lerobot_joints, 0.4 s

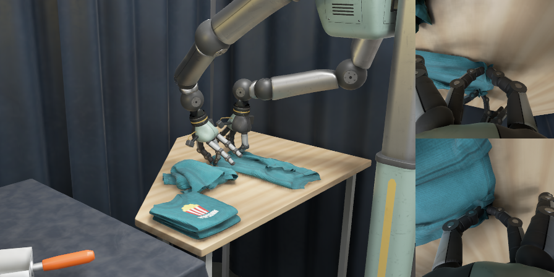R joints 12 -3 -25 71 6 -77 34, 525 -75 770, 12 -3 -99, 96 -25 12, 1, tips 0 -10 143, 23 95 135, 0 9 146, -23 96 135. L joints 55 10 -90 40 -57 4 -62, 530 48 770, -13 -33 -94, 99 2 -14, 0, tips 0 11 144, 23 -102 130, 0 -6 147, -23 -102 129. Torso joints 894. Base. Camera -560 1345 1353, 63 -73 -29, -76 -66 1
{"right_j1.pos": 12.3, "right_j2.pos": -2.5, "right_j3.pos": -25.2, "right_j4.pos": 70.6, "right_j5.pos": 6.4, "right_j6.pos": -77.1, "right_j7.pos": 33.7, "right_grip.pos": 1, "right_thumb_x.pos": 0.0, "right_thumb_y.pos": -10.0, "right_thumb_z.pos": 142.9, "right_index_x.pos": 23.0, "right_index_y.pos": 95.3, "right_index_z.pos": 135.2, "right_middle_x.pos": 0.0, "right_middle_y.pos": 8.9, "right_middle_z.pos": 145.9, "right_ring_x.pos": -23.0, "right_ring_y.pos": 96.0, "right_ring_z.pos": 134.9, "left_j1.pos": 55.2, "left_j2.pos": 9.6, "left_j3.pos": -90.2, "left_j4.pos": 40.3, "left_j5.pos": -57.3, "left_j6.pos": 3.9, "left_j7.pos": -61.5, "left_grip.pos": 0, "left_thumb_x.pos": 0.0, "left_thumb_y.pos": 11.5, "left_thumb_z.pos": 144.3, "left_index_x.pos": 23.0, "left_index_y.pos": -101.6, "left_index_z.pos": 129.6, "left_middle_x.pos": 0.0, "left_middle_y.pos": -6.5, "left_middle_z.pos": 147.5, "left_ring_x.pos": -23.0, "left_ring_y.pos": -102.2, "left_ring_z.pos": 129.3, "t1.pos": 894.3, "forward.pos": 0.0, "left.pos": 0.0, "turn_left.pos": 0.0}

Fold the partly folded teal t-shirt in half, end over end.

{"right_j1.pos": 11.9, "right_j2.pos": -2.3, "right_j3.pos": -25.4, "right_j4.pos": 71.2, "right_j5.pos": 6.6, "right_j6.pos": -77.3, "right_j7.pos": 33.8, "right_grip.pos": 0, "right_thumb_x.pos": 0.0, "right_thumb_y.pos": 13.6, "right_thumb_z.pos": 129.9, "right_index_x.pos": 23.0, "right_index_y.pos": 85.6, "right_index_z.pos": 141.4, "right_middle_x.pos": 0.0, "right_middle_y.pos": -29.4, "right_middle_z.pos": 119.2, "right_ring_x.pos": -23.0, "right_ring_y.pos": 87.3, "right_ring_z.pos": 140.7, "left_j1.pos": 55.0, "left_j2.pos": 9.9, "left_j3.pos": -90.1, "left_j4.pos": 40.9, "left_j5.pos": -57.6, "left_j6.pos": 3.5, "left_j7.pos": -61.2, "left_grip.pos": 0, "left_thumb_x.pos": 0.0, "left_thumb_y.pos": -15.7, "left_thumb_z.pos": 129.2, "left_index_x.pos": 23.0, "left_index_y.pos": -91.6, "left_index_z.pos": 137.6, "left_middle_x.pos": 0.0, "left_middle_y.pos": 33.5, "left_middle_z.pos": 117.4, "left_ring_x.pos": -23.0, "left_ring_y.pos": -92.2, "left_ring_z.pos": 137.6, "t1.pos": 893.8, "forward.pos": 0.0, "left.pos": -0.2, "turn_left.pos": 0.0}
